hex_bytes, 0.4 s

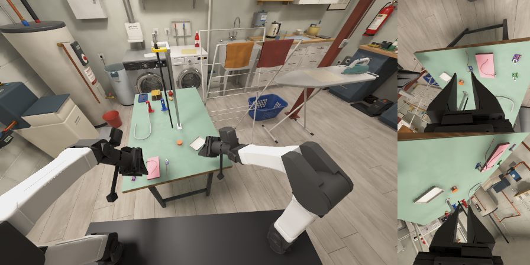R 13 586 394, -70 52 49, -71 -59 -39, 17. L -242 544 263, 36 88 31, -92 39 -2, 30. Camera 1507, 0 73 69, 100 0 0

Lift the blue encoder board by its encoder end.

7D0941B9763B9FB291C517566C78A578F587D2C9B4
